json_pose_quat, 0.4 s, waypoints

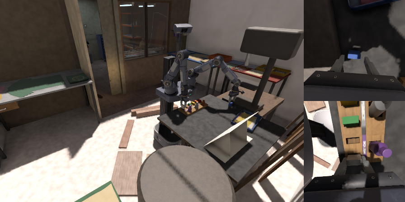R 288 -169 871, 0 4 -100, 100 0 0, 43. L 538 354 872, 0 0 -100, -15 -99 0, 60. Base. Camera 1235 -1257 1759, -70 50 -51, 58 82 0
{"right": {"position": [0.288, -0.169, 0.871], "rotation": [0.016, -0.706, -0.708, -0.014], "gripper": 0.043}, "left": {"position": [0.538, 0.354, 0.872], "rotation": [0.000, -0.997, 0.075, -0.001], "gripper": 0.060}, "base": [0.000, 0.000, 0.000]}

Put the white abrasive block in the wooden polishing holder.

{"right": {"gripper": 0.038}, "left": {"position": [0.538, 0.354, 0.869]}}
